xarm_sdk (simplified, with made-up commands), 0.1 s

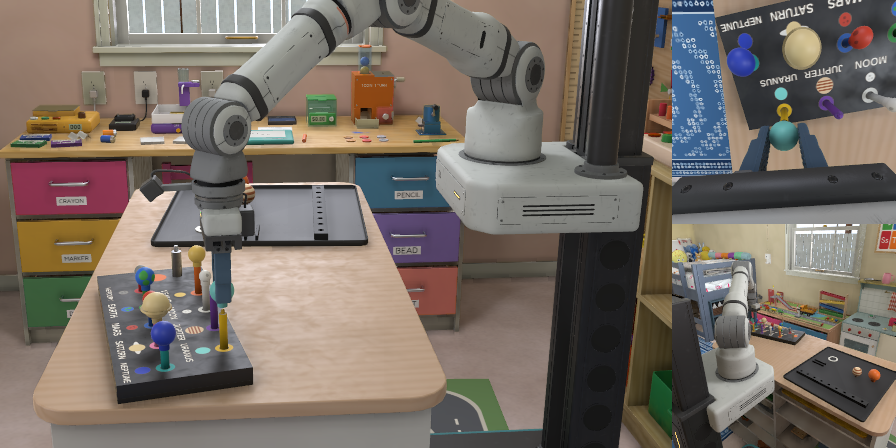R 580 485 116, 0 0 -100, 12 -99 0, 31. Base. Camera 527 1598 553, -9 -95 -30, -100 9 1
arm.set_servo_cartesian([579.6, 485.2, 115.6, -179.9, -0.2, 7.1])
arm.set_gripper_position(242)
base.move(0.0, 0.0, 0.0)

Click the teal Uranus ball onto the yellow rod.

arm.set_servo_cartesian([580.7, 485.0, 113.5, -179.9, -0.1, 7.1])
arm.set_gripper_position(3)
base.move(-0.1, 0.0, 0.0)
